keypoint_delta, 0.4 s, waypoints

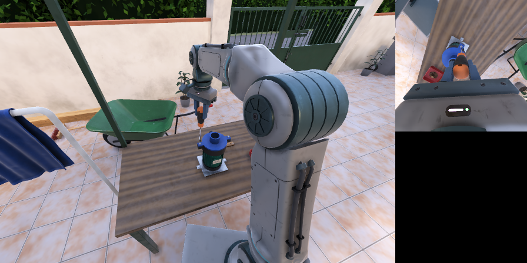R 15 356 501, 0 100 -1, -78 0 63, 31. Base. Head 7 42. Camera 751, 0 67 74, 100 0 0

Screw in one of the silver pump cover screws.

R495500500484499540525500464 B500500500 E499500
